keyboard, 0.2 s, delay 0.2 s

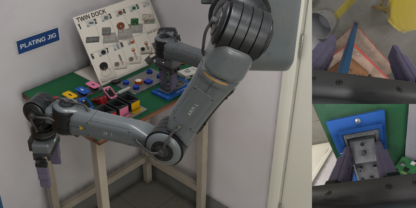R 23 930 1735, 0 100 0, -70 0 71, 40. L -323 864 1108, 0 100 0, -10 0 -100, 94. Base. Camera 1783, -1 51 86, 100 3 0

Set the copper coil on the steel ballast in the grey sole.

R> z13
